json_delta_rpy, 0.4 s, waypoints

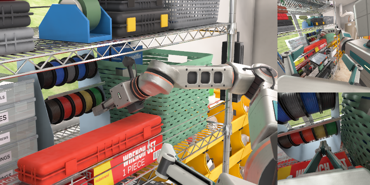R 441 -699 135, 56 -66 -49, -76 -65 -1, 0. L 351 87 261, -8 -99 -7, -92 10 -38, 144. Camera 548 604 495, -17 -96 -23, -98 17 0

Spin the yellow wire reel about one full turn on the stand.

{"right": {"position": {"x": 14.9, "y": -15.2, "z": 41.2}, "rotation": {"roll": -7.7, "pitch": -6.7, "yaw": 0.4}}, "left": {"position": {"x": 0.1, "y": -0.1, "z": -0.1}}}
